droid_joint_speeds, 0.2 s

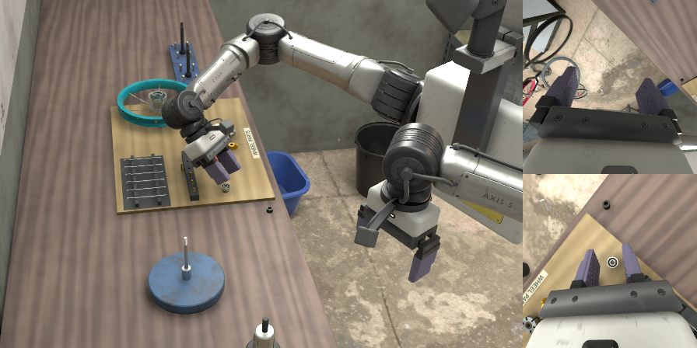R joints 114 81 -123 103 -45 83 -98, 391 -410 915, -25 63 -73, 93 37 0, 38. L joints 122 32 -98 94 118 -98 62, 500 136 1140, 0 0 -100, 0 -100 0, 94. Torso joints 222. Base. Camera 1157 561 1830, -54 -60 -60, -77 64 5

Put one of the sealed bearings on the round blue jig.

[-0.20, -0.03, -0.05, -0.02, -0.04, -0.19, -0.15, 0.59, 0.00, 0.00, 0.00, 0.00, 0.00, 0.00, 0.00, 0.00, 0.000, 0.000, 0.000, 0.00]
